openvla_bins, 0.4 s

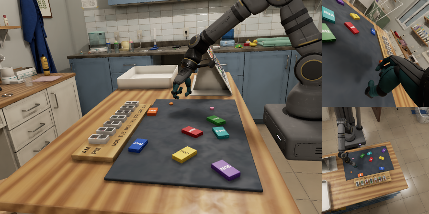R 82 -35 903, 5 93 35, -78 26 -57, 20, tips 14 17 91, 14 62 92, 5 37 62. Base. Camera 332, -6 -94 -34

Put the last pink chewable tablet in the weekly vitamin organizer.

185 142 113 124 71 106 61 128 128 128 128 128 128 128 128 128 128 128 128
